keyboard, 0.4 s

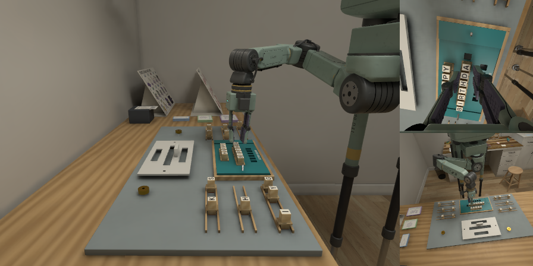R 122 261 792, -5 100 0, 99 5 12, 28. Base. Camera 340, 0 30 95, 100 2 0

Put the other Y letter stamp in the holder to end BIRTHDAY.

> d11 r4 s74 q44 l1
